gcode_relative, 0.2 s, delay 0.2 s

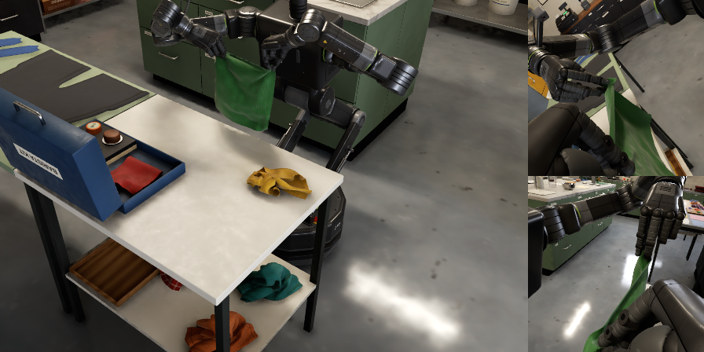R 372 -96 271, -53 14 -84, 0 99 17, 0, tips 14 40 125, 24 50 126, 4 49 126, -10 43 56, -22 41 51. L 369 114 287, 0 -17 -99, -1 99 -17, 0, tips 12 -44 124, 24 -46 124, 5 -51 127, -10 -43 56, -22 -41 51. Base. Camera 1655 989 1044, -65 -45 -61, -59 81 3

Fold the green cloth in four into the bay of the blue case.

T1 G91 G1 X-3.0 Y-0.1 Z-22.2
T2 G91 G1 X-2.4 Y-0.4 Z-23.6
